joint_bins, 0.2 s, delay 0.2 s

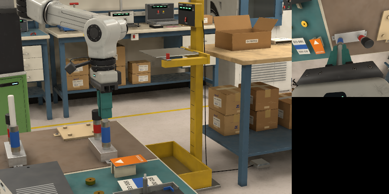R joints 27 76 -93 52 80 -79 -52, 1001 -85 994, 0 0 -100, -98 22 0, 15. Torso joints 580. Base. Camera 2048 -702 1345, -79 57 -25, 59 81 -2

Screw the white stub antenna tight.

127 127 132 126 125 125 210 0 127 128 128 128
